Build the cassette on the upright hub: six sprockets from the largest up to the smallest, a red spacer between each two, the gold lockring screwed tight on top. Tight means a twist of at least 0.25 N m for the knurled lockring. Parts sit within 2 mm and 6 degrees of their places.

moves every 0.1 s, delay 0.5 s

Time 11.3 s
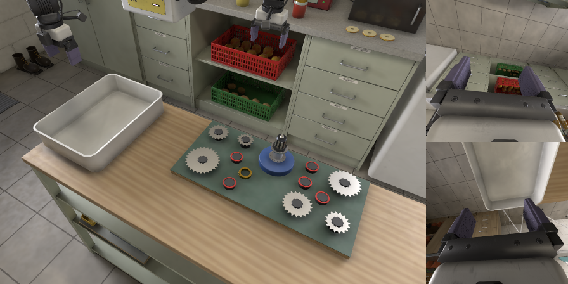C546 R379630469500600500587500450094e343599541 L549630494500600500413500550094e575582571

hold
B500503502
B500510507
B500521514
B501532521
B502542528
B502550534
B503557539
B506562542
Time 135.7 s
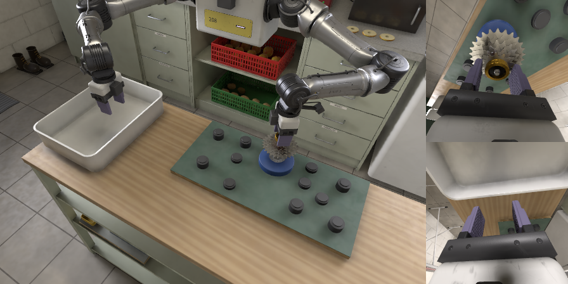C546 R418660442500600500545500589055e394616520 L555670415500600500500500400048e631628444

L500500500500520500500
L500500500500543500500
L500500500500557500500
L500500500500561500500
L500500500500561500500
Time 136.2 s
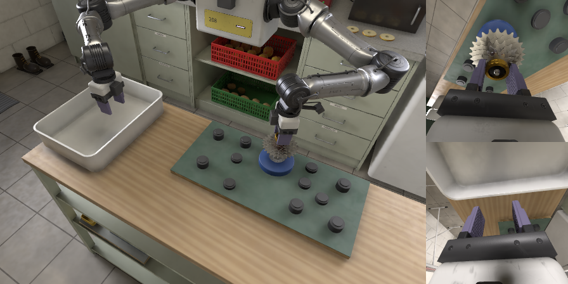C546 R418660442500600500545500589055e394616520 L555670415500600500500500400042e631628444

L500500500500562500500
L500500500500562500500
L500500499500561500500
L500500499500561500500
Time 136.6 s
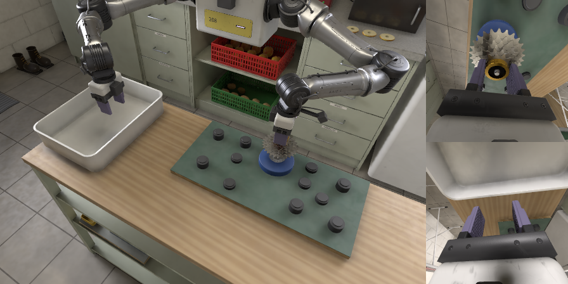C546 R418660442500600500545500589055e394616520 L555670415500600500442500418042e631628444

L499500499500561500500e500495499
L499500499500561500500
L499500499500561500500
L499500500500562500500
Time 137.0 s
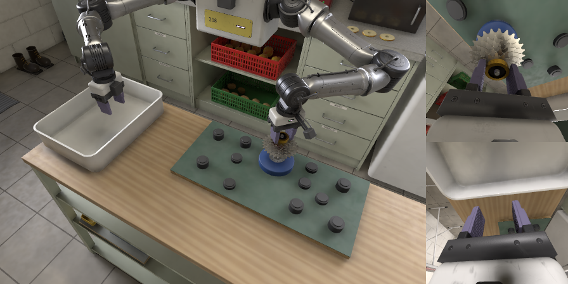C546 R418660442500600500545500589055e394616520 L555670415500600500400500494042e631627444

L499500500500561500500
L499500500500561500500
L499500500500561500500
L499500500500561500500
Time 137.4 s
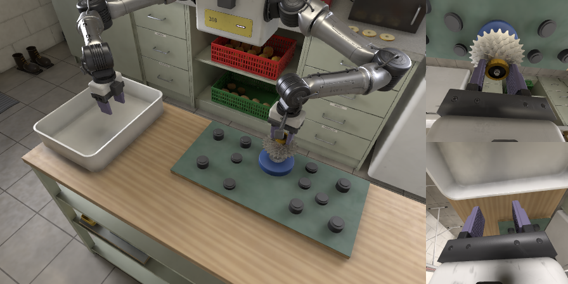C546 R418660442500600500545500589055e394616520 L555670415500600500432500573042e631626444

L499500500500561500500
L499500500500562500500
L499500500500561500500
L499500501500561500500e501494499
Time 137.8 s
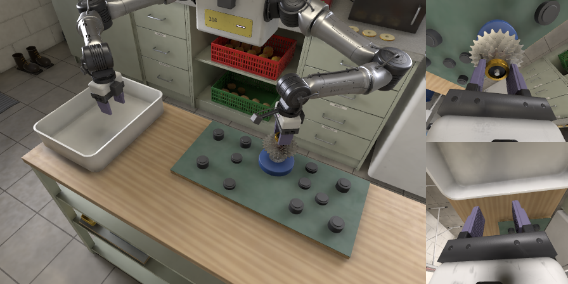C546 R418660442500600500545500589055e394616520 L555670415500600500514500599042e632625444

L499500501500562500500
L499500501500562500500
L500500501500561500500
L500500501500561500500
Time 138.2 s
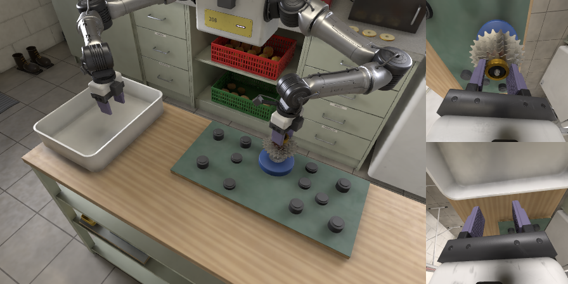C546 R418660442500600500545500589055e394616520 L555670415500600500585500552042e631625444

L500500501500560500500
L500500501500541500500
L500500500500518500500
hold
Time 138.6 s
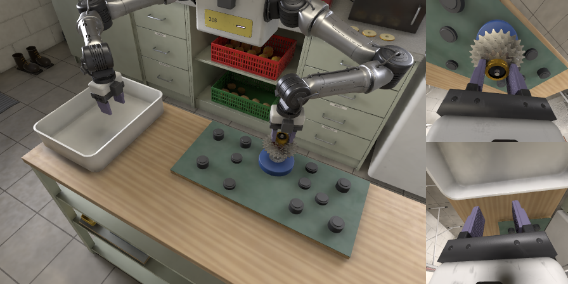C546 R418660442500600500545500589055e394616520 L555670415500600500594500467042e631624444

hold
L500500500500500500511
hold
hold
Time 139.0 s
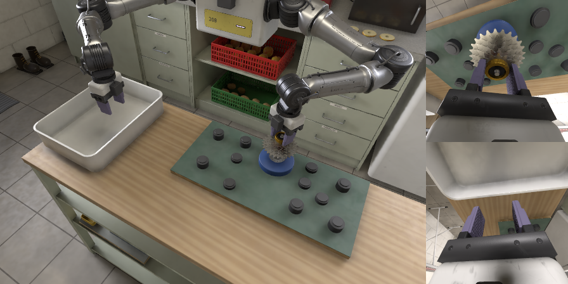C546 R418660442500600500545500589055e394616520 L555670415500600500552500414042e631623443

hold
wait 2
L500500500500498500500
L500500500500480500500
L500500500500457500500
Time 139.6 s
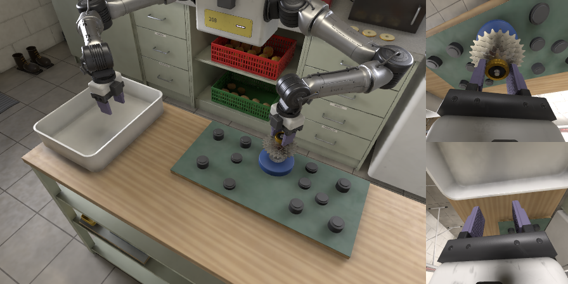C546 R418660442500600500545500589055e394616520 L555670415500600500550500414050e631623443

L500500500500443500500
L500500500500439500500
L500500500500439500500
L500500501500439500500e500499500
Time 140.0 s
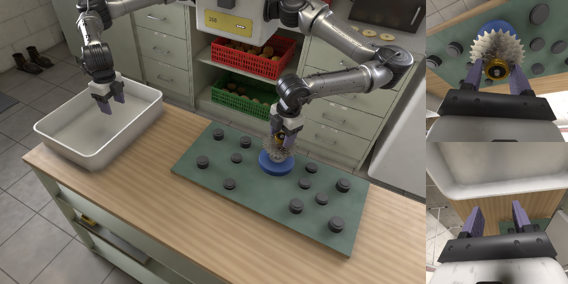C546 R418660442500600500545500589055e394616520 L555670415500600500559500420053e631624443

L500500500500439500500
L500500500500439500500
L500501500500439500500
L500500500500439500500
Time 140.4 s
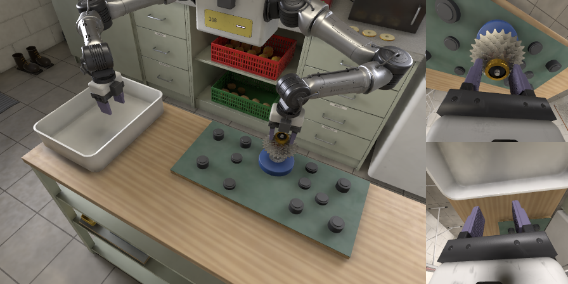C546 R418660442500600500545500589055e394616520 L555670415500600500600500492053e631625444

L500500500500439500500
L500500500500439500500
L499500500500439500500
L500500500500439500500e501499500
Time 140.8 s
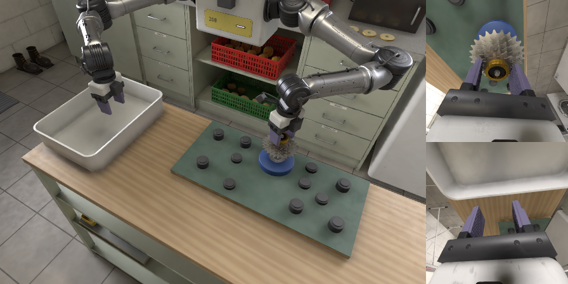C546 R418660442500600500545500589055e394616520 L555670415500600500570500572053e631625444

L500500500500439500500
L501499500500439500500
L500500500500439500500
L500500500500438500500
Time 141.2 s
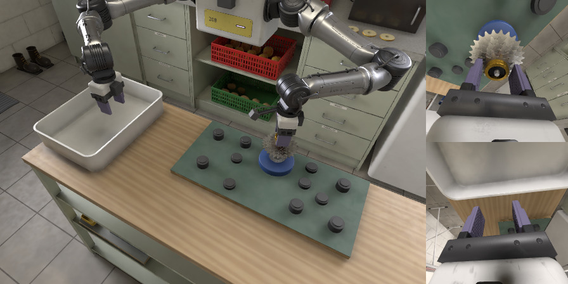C546 R418660442500600500545500589055e394616520 L555670415500600500488500599053e631626444

L500500500500439500500
L500500500500439500500
L500500500500439500500e500500500
L500500500500439500500
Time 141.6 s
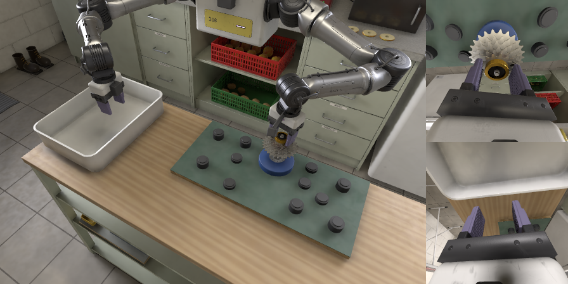C546 R418660442500600500545500589055e394616520 L555670415500600500416500554053e631626444

L500500499500439500500
L500501500500439500500
L500500500499439500500
L500500500499440500500
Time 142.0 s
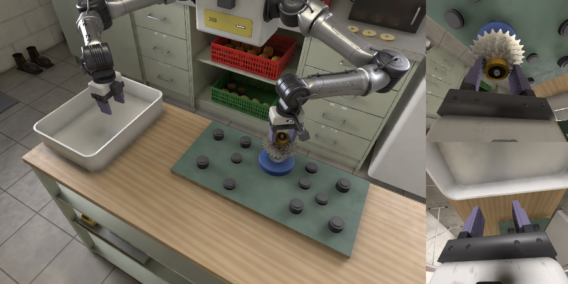C546 R418660442500600500545500589055e394616520 L555670415500600500405501469053e631627444

L500500500500459500500
L500500500500482500500
hold
hold
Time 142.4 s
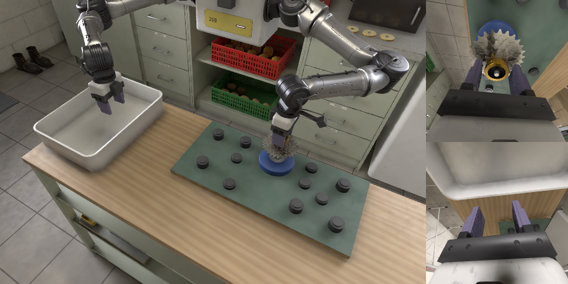C546 R418660442500600500545500589055e394616520 L555670415500600500464500407053e631628444

L500500501500501500477
hold
L500500500
hold
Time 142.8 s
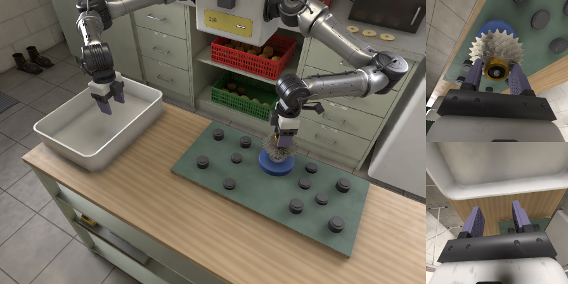C546 R418660442500600500545500589055e394616520 L555670415500600500501500400053e631629444

hold
hold
L500500500500501500500
L500500500500519500500
L500500500500543500500e501495499
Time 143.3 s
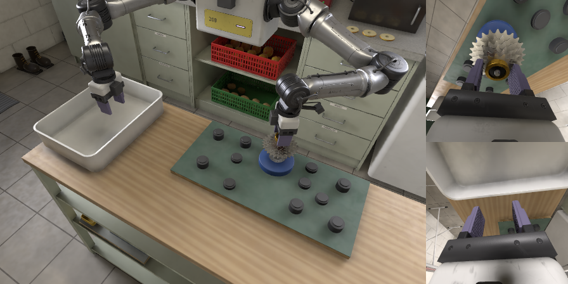C546 R418660442500600500545500589055e394616520 L555670415500600500500500400043e631629444

L500500500500558500500
L500500500501561500500
L500500500501561500500
L500500500501561500500
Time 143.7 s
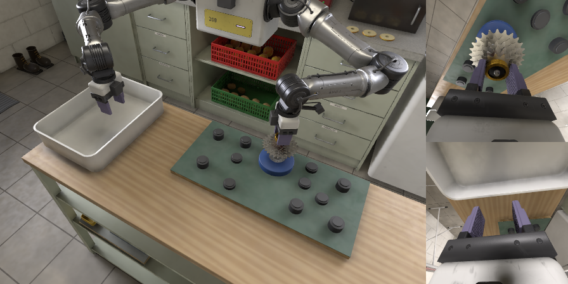C546 R418660442500600500545500589055e394616520 L555670415500600500497500400042e631629444

L500500500500561500500
L500500500500561500500
L500500500500561500500
L500500500500562500500
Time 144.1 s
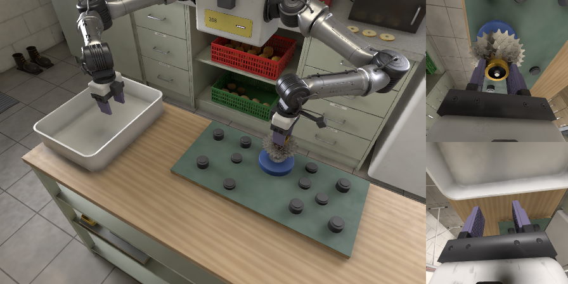C546 R418660442500600500545500589055e394616520 L555670415500600500418500442042e631627444

L499500500500561500500e500496499
L499500500500561500500
L499500500500561500500
L499500500500562500500
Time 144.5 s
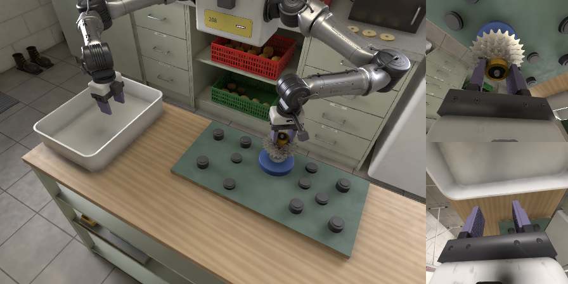C546 R418660442500600500545500589055e394616520 L555670415500600500401500515042e631627444

L499500500500562500500
L499500500500561500500
L499500500500561500500
L499500500500562500500
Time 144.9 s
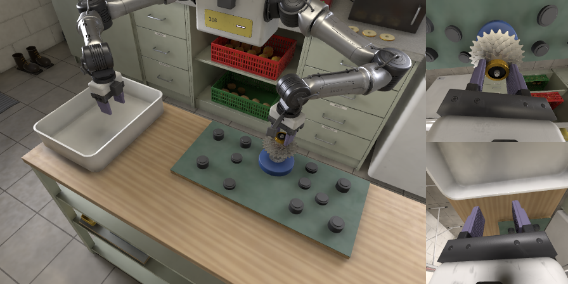C546 R418660442500600500545500589055e394616520 L555670415500600500449500586042e631626444

L499500500500562500500e501495499
L499500500500561500500
L499500500500561500500
L499500500500562500500
